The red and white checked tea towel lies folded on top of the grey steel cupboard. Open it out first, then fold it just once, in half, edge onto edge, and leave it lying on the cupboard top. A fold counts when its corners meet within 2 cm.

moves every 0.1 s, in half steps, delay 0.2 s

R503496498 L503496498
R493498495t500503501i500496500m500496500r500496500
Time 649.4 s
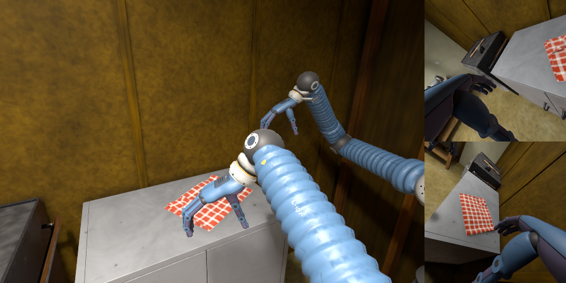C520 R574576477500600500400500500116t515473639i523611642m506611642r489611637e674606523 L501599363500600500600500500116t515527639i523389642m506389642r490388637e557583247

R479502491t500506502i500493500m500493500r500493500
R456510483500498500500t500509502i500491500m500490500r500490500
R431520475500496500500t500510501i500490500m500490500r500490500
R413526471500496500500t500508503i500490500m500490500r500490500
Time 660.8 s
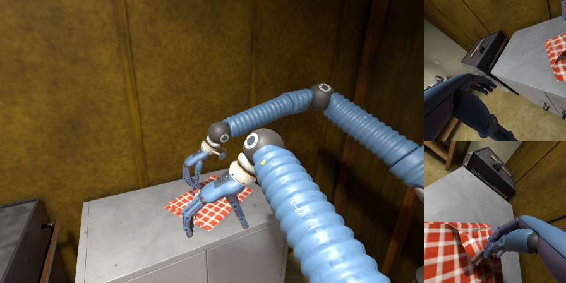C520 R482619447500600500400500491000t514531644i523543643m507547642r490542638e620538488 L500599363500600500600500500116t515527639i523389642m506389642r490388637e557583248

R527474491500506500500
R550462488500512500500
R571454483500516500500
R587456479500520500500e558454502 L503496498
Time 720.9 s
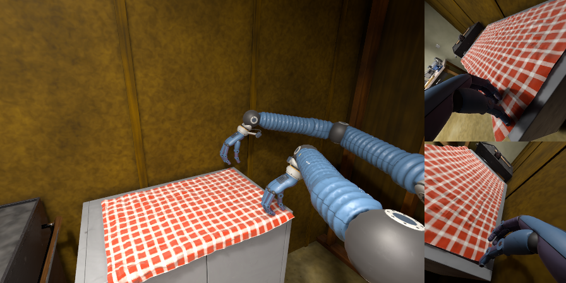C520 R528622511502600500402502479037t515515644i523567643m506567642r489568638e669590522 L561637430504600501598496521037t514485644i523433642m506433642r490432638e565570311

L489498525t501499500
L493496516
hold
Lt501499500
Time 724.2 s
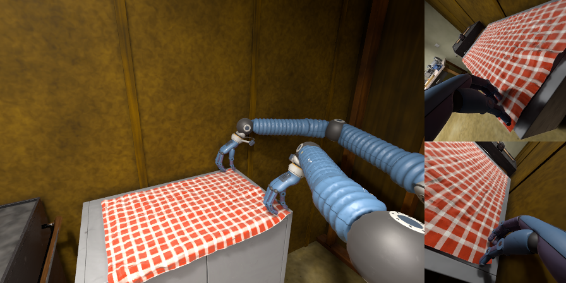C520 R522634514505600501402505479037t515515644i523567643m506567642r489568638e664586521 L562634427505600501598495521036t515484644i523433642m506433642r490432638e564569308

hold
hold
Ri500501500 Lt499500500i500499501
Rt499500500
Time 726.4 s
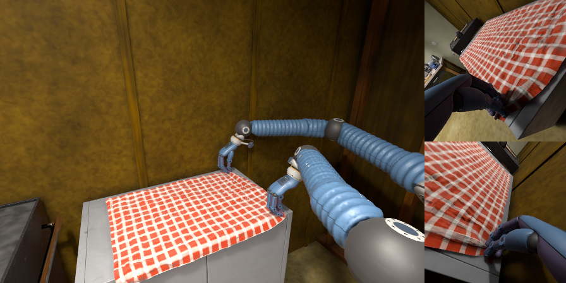C520 R522637513508600502402508479000t515534644i524550643m506549643r489544638e663585521 L562637427508600502597492521001t515469644i523453643m506454643r490457638e563571308

Rt500502500i499497499m500497499 Lt501487499i498505497m500502497
R503498498t501508499i498496497m500495498 Lt501482499i498507496m500503497
Rt501513499i498494496m500494497
Rt501515499i498492496m500494497
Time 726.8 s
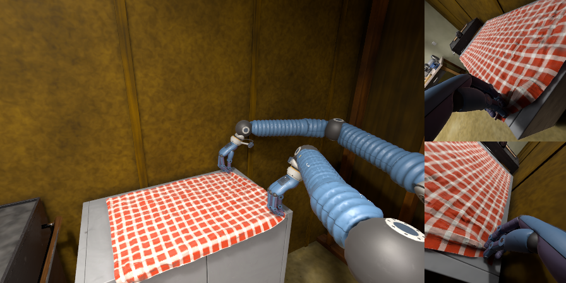C520 R522637513508600502402508479000t515533644i523547643m506548643r489542638e663585521 L562637427508600502597492521000t514469644i523454642m506455642r490458638e563571308

hold
R503490498 L503492496e504498511
R505478497 L504480495e505492509
R509458495 L507460496e507484508
R514442492 L511442496e509474508
R516430491498502505500 L515432494500504504500
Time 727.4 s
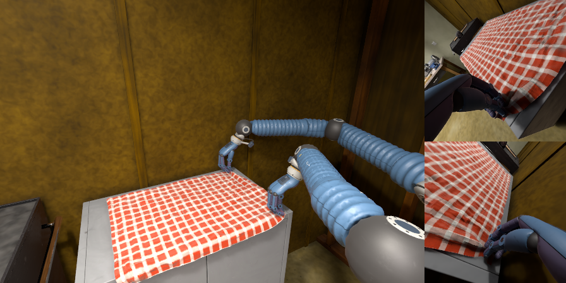C520 R522636514508600502402508479000t515533644i524547643m507548643r489542638e663585521 L563636427508600502597492521000t514468644i524454642m506454643r490458638e564570308

R517436493499504510500 L517436493499508510500
R513446495499504510500 L513446495497510511500
R511460496498504508500 L510460497496508509500
R507476496 L505478497498506505500
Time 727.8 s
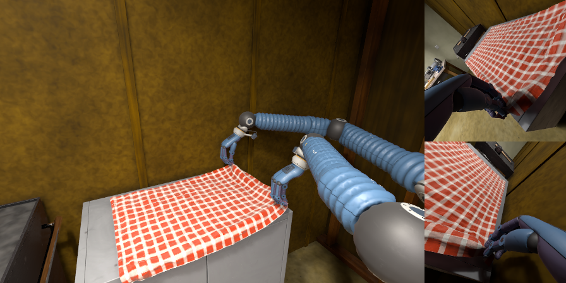C520 R525622512503600501402503481000t515533644i524547643m507548643r489542638e667586521 L565622426503600501598497517000t514468644i524454642m506454643r490458638e566561307

R503488496499502503500
R503494496 L503496496
R503496498500500500500
hold
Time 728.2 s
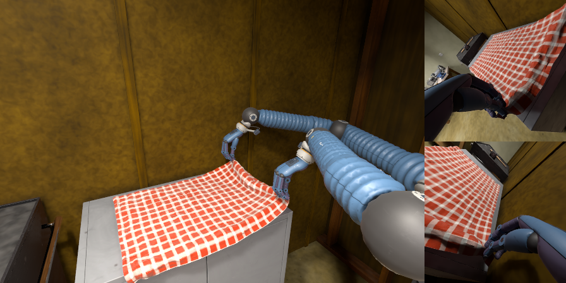C520 R525619512500600500401500483000t515533644i524547643m507548643r489542638e668587522 L566619426500600500599500514000t514468644i524454642m506454643r490458638e567559306

L503496498
hold
R503496498
L503496498
R503496498
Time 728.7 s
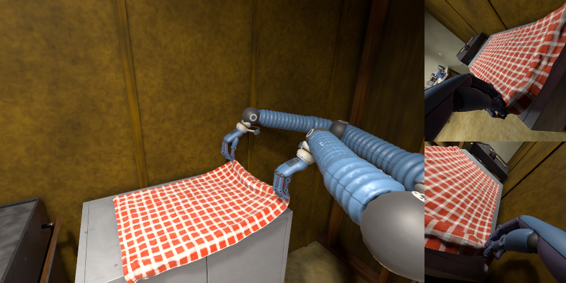C520 R526619512500600500401500483000t515533644i524547643m507548643r489542638e668587522 L566619426500600500599500514000t514468644i524454642m506454643r490458638e566559306

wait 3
R506480499501500502500 L504482500501502502500e514474513
R512460500 L510462501499504503500e527442512
R518432504502502503500 L516432505500508504500e531434510
R524410505505502504500 L522410506500510504500e537426509
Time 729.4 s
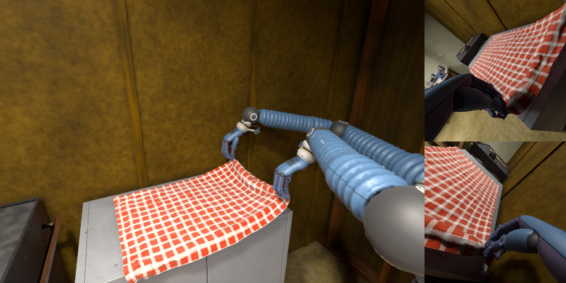C520 R526616513499600500401500483000t515533644i524547643m507548643r489542638e669588522 L566616426499600499599501513000t514468644i524454642m506454643r490458638e569552307

R528396505505502504500 L525394507500510504500e546416508
R529390507503502505500 L527390508499512507500e558406509
R530388508504502507500 L528390509499514507500e562408509
R533388509504502507500 L529390511499514507500e557422507
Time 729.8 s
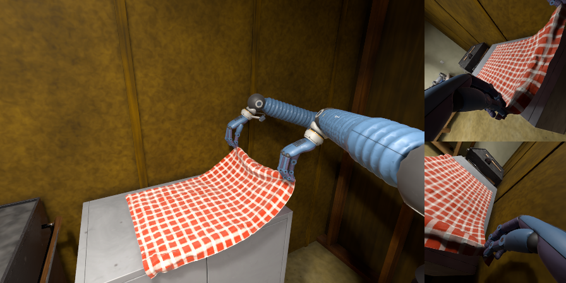C520 R531599514497600502401497484000t515533644i524547643m507548643r489541638e670587522 L570599428496600499600504506000t514468644i524454642m506454643r490458638e575539306

R533390509504502507500 L531390510502512508500e564422508
R533388509504502507500 L533390509502512508500e561430507
R534390508505502509500 L534388508501514511500e567430506
R536388507504502511500 L536390507501514511500e570432506
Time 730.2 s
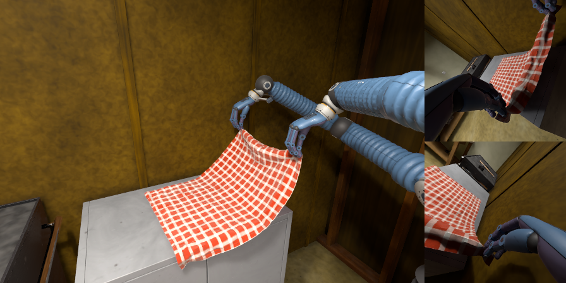C520 R537576517491599505401492486000t515533644i524547643m507548643r489541638e671583522 L576576431490600500599510497000t514468644i524454642m506454643r490458638e589519305

R540390510504502511500 L539390508502514512500e561446507
R541390511504502511500 L540392510502514512500e546464508
R540394510504502511500 L540394510502514512500e541472511
R539392508504502511500 L537392509502514512500e558458509
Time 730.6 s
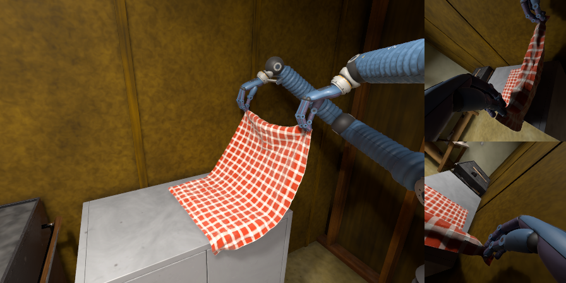C520 R544553519483598508402485487000t515533644i524547643m507548643r489541638e672578521 L583553433482598502597518486000t514468644i524454642m506454643r490458638e603504303

R539390508504502511500e497472495 L539392508503512514500e572450505
R539388508502502512500 L541390507505512513500e564460508
R534392508502502512500 L538392506504512511500e545476511
R532390507504502511500 L531392506504512511500e536484514
